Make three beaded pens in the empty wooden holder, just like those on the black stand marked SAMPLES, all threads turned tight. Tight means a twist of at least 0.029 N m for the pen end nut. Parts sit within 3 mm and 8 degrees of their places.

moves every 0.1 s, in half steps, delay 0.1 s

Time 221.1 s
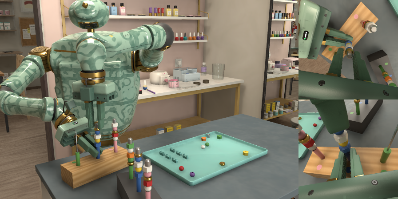C514 R462587443574550454447500415010e362561509 L460567444500600500597500474021e509506497

L499504503499390498500e501496502
L499502503501390497500e498496501
L501502502501392497500e497498499
L500500500500396500500
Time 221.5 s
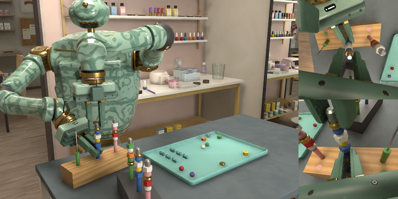C514 R462587443574550454447500415010e362561509 L460567444500600500587500550021e510507497

L498500501500434500500
L499500503500474500500
hold
hold
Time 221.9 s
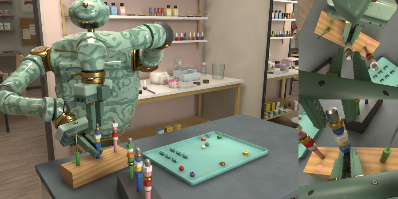C514 R462587443574550454447500415010e362561509 L460567444500600501552499585021e509505497

L498500501500502500479
hold
hold
hold
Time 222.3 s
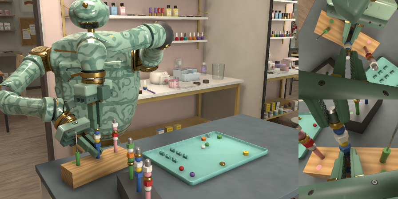C514 R462587443574550454447500415010e362561509 L460567444500600501552499585011e509505497

L501502502498508501500
L501502502498546501500
L501502502498586501500
L500502500500608500500
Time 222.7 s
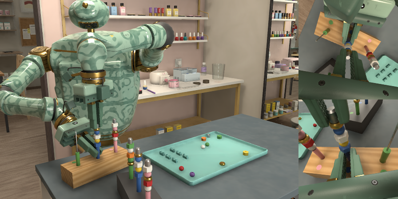C514 R462587443574550454447500415010e362561509 L460567444500600500563500578011e510506497

L500502500501614502500
L500502500501614502500
L500502500499614503500
L500502500499616503500
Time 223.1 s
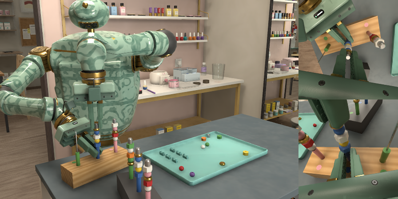C514 R462587443574550454447500415010e362561509 L460567444500600501600500510011e512513495

L500502500498614501500
L500502500498616501500
L500502500500614500500
L500502500500616500500
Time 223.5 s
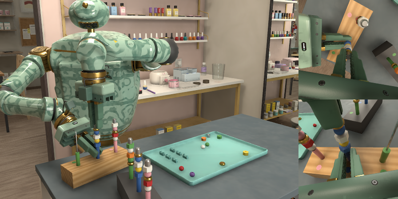C514 R462587443574550454447501415010e362561509 L460567444500600500575500434011e513519494

L500502500500614500500
L500502500500614500500
L500502500500612500500
L500502500498614501500
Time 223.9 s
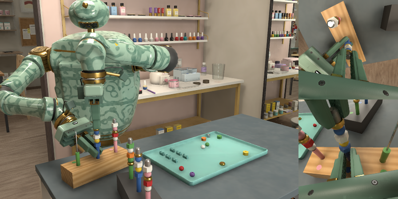C514 R462587443574550454447500415010e362561509 L460567444500600500502500400011e512526493

L500502500499614503500
L500502500500614500500
L500502500500614500500
L498502501500614500500
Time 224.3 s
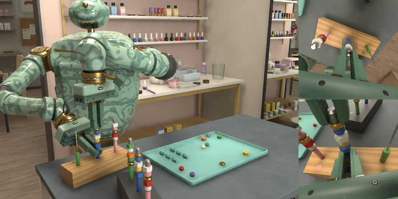C514 R462587443573550454447500415010e362561509 L460567443500600500428500430011e511532493

L501502502500614500500
L499502503500614500500e496502501
L499502503500616500500e498492501
L501502502500614500500e500490500
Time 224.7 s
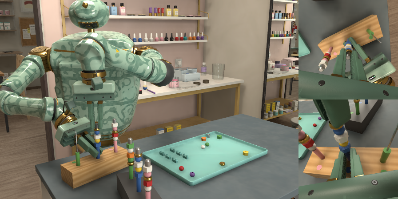C514 R462587443573550454447500415010e362561509 L460567443500600500400500505011e510536492

L501502502501616502500e499492498
L500502500500614500500e496496498
L500502500500606500500
L501502502500570500500e497498499
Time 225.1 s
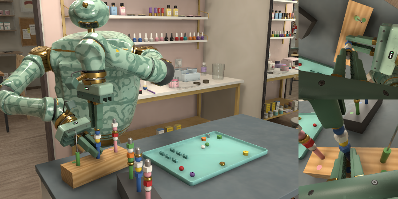C514 R462587443573550454447500415010e362561509 L460567444500600500435500576011e510536493

L501502502500530500500
hold
hold
R501500502500500500520
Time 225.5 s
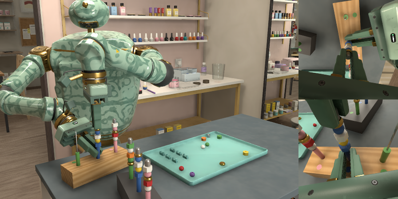C514 R462587443573550454447500415010e362561509 L460567444500600500462500593011e509537493

hold
hold
R500502500
L498502501
L496502501
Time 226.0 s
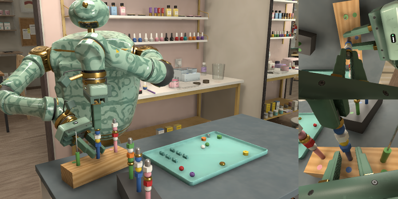C514 R462587443573550454447500415030e362561509 L460567444500600500462500593011e509537493

L494502502500494500500
L494502502500464500500
L498502501500436500500
L500502500500448500500
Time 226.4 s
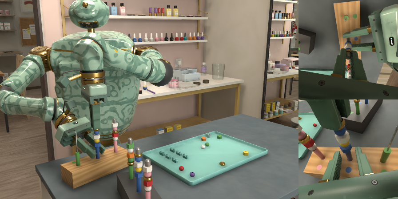C514 R462587443573550454447500415030e362561509 L459567444500600500453500588011e509536492

hold
hold
hold
L499502503498500501518
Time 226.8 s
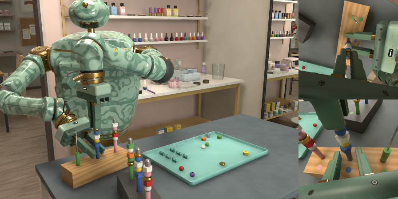C514 R462587443573550454447500415030e362561509 L459567444500600501434500575011e509534492

hold
L500502500
hold
hold
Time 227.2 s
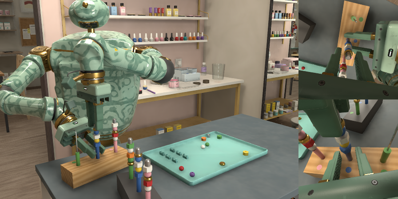C514 R462587443573550454447500415030e362561509 L459567444500600500434500575029e510534492

hold
R488494508 L503484501
R474484518 L508468502500498500500
R454468529 L528456505500490500500
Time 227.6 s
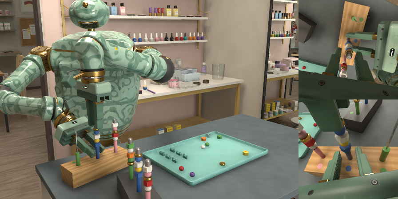C514 R460586444573550454447500415030e361560510 L460565443500600500434500575029e510534492

R441460538 L554458509500482500500
R432456539 L584478510500472500500
R427458535 L606502513500464500500
R420464518 L611524514502460499500
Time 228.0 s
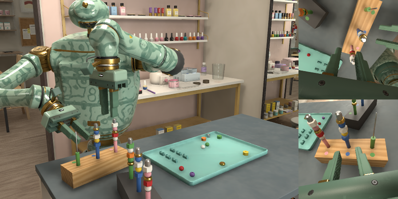C514 R448578451573550453446500416030e347558513 L472558445500600500423500564029e518528494

R416468504 L611536514502460499500
R414472491 L606546513502462499500
R417476484 L604550514502462499500
R433482483 L603552512500462500500
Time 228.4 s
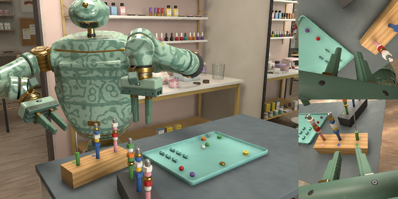C514 R430571451573550453447500416030e333553519 L495566447500600500408500540029e536531502

R453488488 L604552511499460498500
R477496494 L606552513499460498500
L604552514500462500500
L603552512500462500500
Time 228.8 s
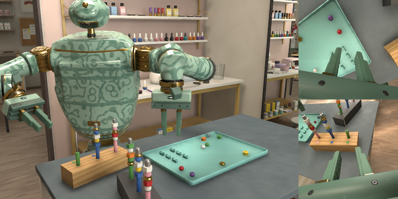C514 R422568449574549454447500415030e328550522 L517576449500600500401500513029e549537512

L604552511502460499500
L604552514502460499500
L601552513499462498500
L596548512499466498500
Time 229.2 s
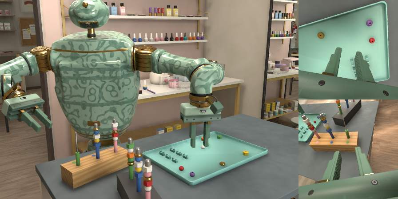C514 R422568449574550454447500415030e328550522 L538587451500600501401500485029e557540520

L582540510499470498500
L559530508499478498500
L537518504499486498500
L517508503
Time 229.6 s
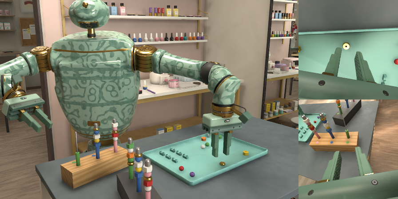C514 R422568449574550454447500415030e328550522 L553594453500600500406500466029e560543525

L506504501500498500500
hold
hold
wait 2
L497508499
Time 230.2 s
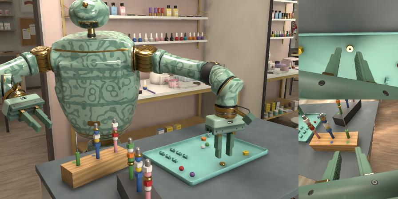C514 R422568449574550454447500415030e328550522 L555595453500600500407500464029e560543526

L496516498
L497526499
L498528501
L498526501
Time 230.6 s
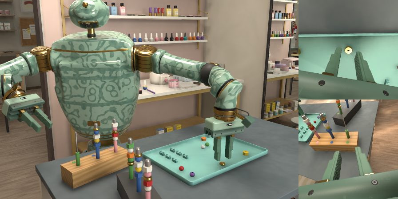C514 R422568449574550454447500415030e328550522 L554598453500600500407500464029e560544525

L500520500
L501512502
hold
hold
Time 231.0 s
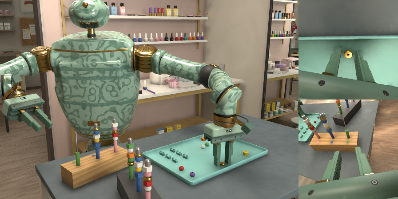C514 R422568449574550454447500415030e328550522 L554602453500600501407500464029e560546525

L500502500500500500471
L500502500
hold
hold
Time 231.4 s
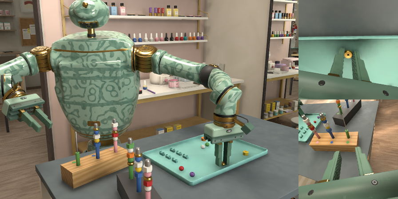C514 R422568449574550454447500415030e328550522 L554602452500600501407500464017e560546525

hold
hold
L500486500
L497470499
L482456498498494501500
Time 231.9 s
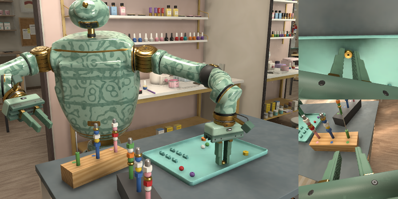C514 R422568449574550454447500415030e328550522 L554600452500600500407500464017e560545525

L462452494500486500500
L434456489500476500500
L414464484500470500500
L403466482500466500500
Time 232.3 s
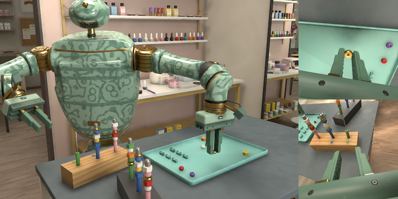C514 R422568449574550454447500415030e328550522 L544590451500600500412500453017e559542523

L398466482500464500500
L398466482500464500500
L397466480500464500500
L399464479500462500500
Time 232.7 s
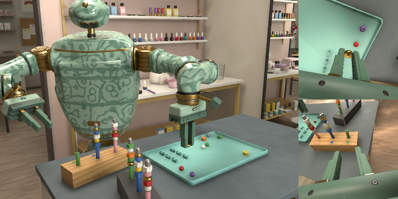C514 R422568449574550454447500415030e328550522 L523583447500600500426500432017e553539515

L397466480500462500500
L397464480500464500500
L397464480500464500500
L400464481499464503500
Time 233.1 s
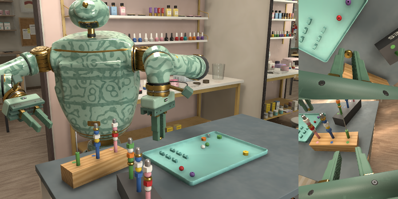C514 R422568449574550454447500415030e328550522 L502575443501600500447500415017e541534505

L398464482499464503500
L398466482500464500500
L397466480500462500500
L397464480498464501500
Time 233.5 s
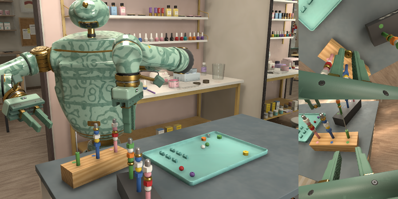C514 R422568449574550454447500415030e328550522 L481567439500600501471501404017e527527497

L400464481497464499500
L398464482499464498500
L401466483500466500500
L415474485498470501500
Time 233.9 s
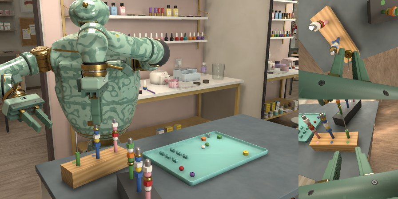C514 R422568449574550454447500415030e328550522 L460559435500600501497501400017e506520493

L433486490498476501500
L457502493498484501500
L481516496
L494516499500498500500
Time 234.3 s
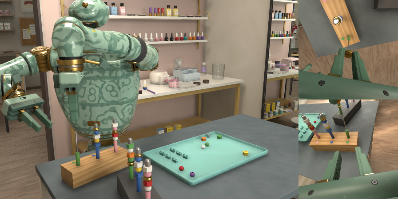C514 R422568449574550454447500415030e328550522 L448557433500600500512500401017e487517493

L500508500
hold
hold
L502514503
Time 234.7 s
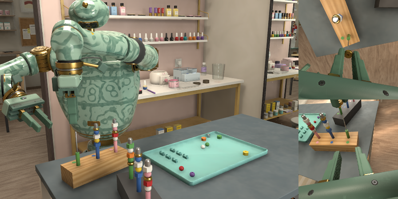C514 R422568449574550454447500415030e328550522 L447559433500600500512500401017e485518493

L502526503
L502532503
L502532503
L499526503
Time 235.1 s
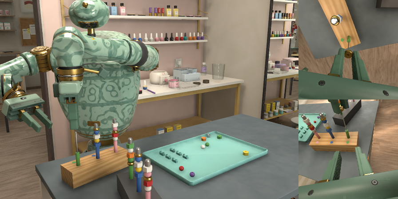C514 R422568449574550454447500415030e328550522 L448563433500600500512500401017e487520493

L501518502
hold
hold
hold
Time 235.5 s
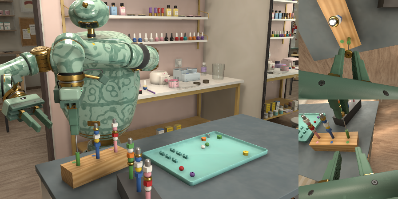C514 R422568449574550454447500415030e328550522 L448566433500600500512500401017e489522492

L501516502
L501534502e506504498
L501550502
L500556500
L498554501
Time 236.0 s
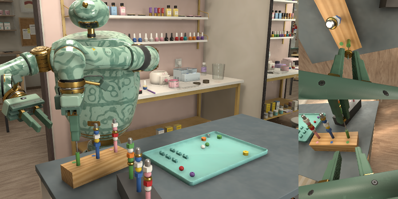C514 R422568449574550454447500415030e328550522 L448572433500600500512500401017e490524492

L500542500499500498510
L501524502
hold
hold
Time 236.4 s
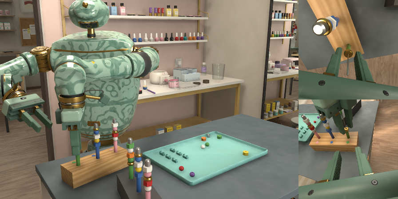C514 R422568449574550454447500415030e328550522 L448581433500600500512500401027e490529492

hold
hold
L500486500
L500466500
L498434501
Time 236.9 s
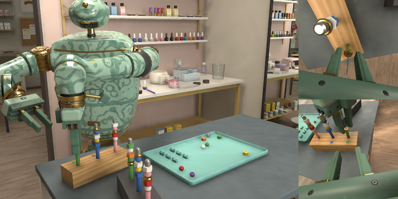C514 R422568449574550454447500415030e328550522 L448579433500600500512500401027e490529492

L503412505
L522408514
L547420526
L572442538
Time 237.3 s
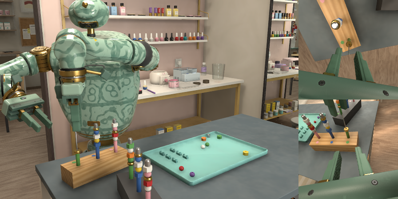C514 R422568449574549454447500415030e328550522 L450562434501600500512500401027e491520492

L587466550e623466520
L596490556
L598506559
L594524557
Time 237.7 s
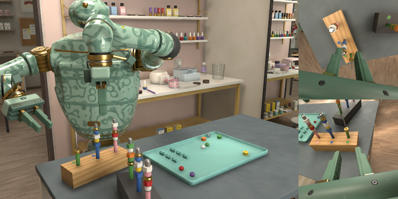C514 R422568449574550454447500415030e328551522 L468555444500600499512499401027e515514495

L593538555
L593546555
L592548553
L592550553
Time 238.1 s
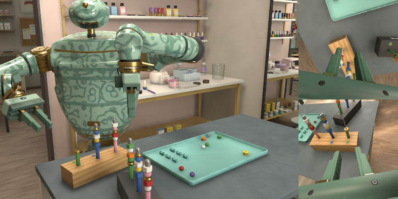C514 R422568449574550454447500415030e327551522 L487562455500600499512499401027e537518504

L591548552500500500500
L589548553
L590548555
L589548553
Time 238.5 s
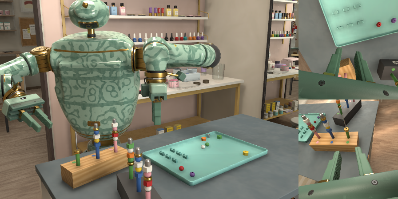C514 R422568449574550454447500415030e328551522 L506572465500600499512499401027e554525517

L589548553
L589546553
L589546553
L588546551
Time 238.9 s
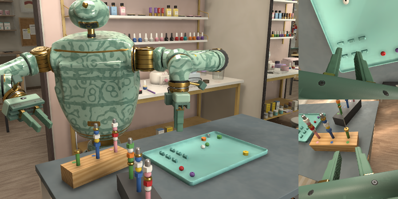C514 R422568449574550454447500415030e328551522 L525581476500600499512499401027e566530533

L588546551
L588546551
L580542547502498499500
L561532536
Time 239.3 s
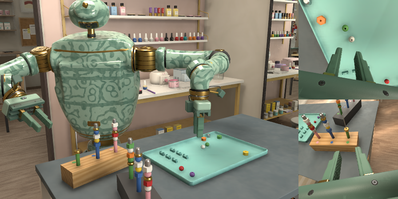C514 R422568449574550454447500415030e328551522 L543591486500600499512499401027e573533551

L540520523
L519512514
L506506505
hold
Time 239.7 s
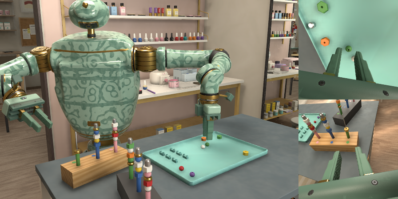C514 R422568449574550454447500415030e328551522 L550594490500600500513500401027e574532559

hold
L499510498
L499520498
L498528501
L498530501500502500500
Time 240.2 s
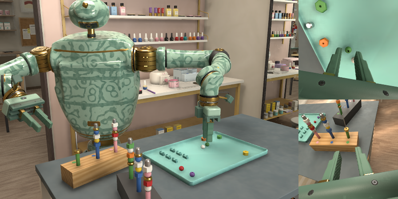C514 R422568449574550454447500415030e328550522 L550597490500600500513500401027e574533558

L498526501
L500522500
L501514502
hold
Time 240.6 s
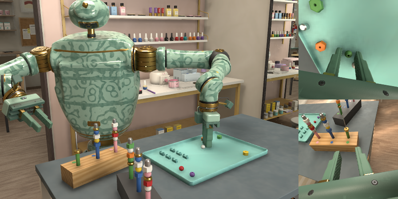C514 R422568449574550454447500415030e328550522 L550601490500600500512500401027e574533557

hold
L500502500500500500473
hold
hold
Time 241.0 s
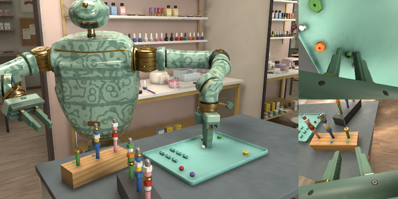C514 R422568449574550454447500415030e328550522 L550602490500600500512500401013e574533557

hold
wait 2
L500484500
L496468498
L478452489
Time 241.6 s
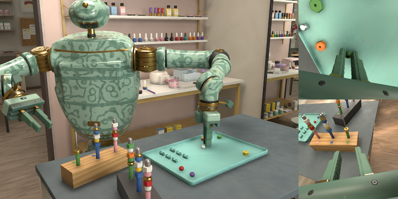C514 R422568449574550454447500415030e328551522 L550599489500600500512500401013e574533557

L454446475
L432448461500500500500
L417456453
L409460448e473488414
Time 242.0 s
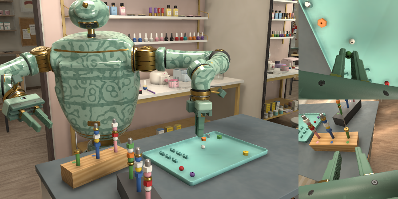C514 R422568449574550454447500415030e328550522 L540588484500600500512500401013e573533551

L407460449
L409458448
L410460450
L408458447
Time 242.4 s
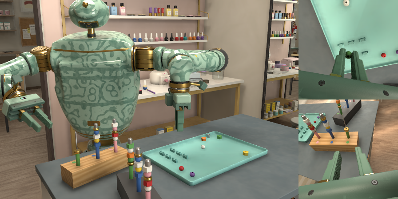C514 R422568449574550454447500415030e328550522 L520579473500600500512500401013e566530533

L409460448
L410460450
L409460451
L407458449
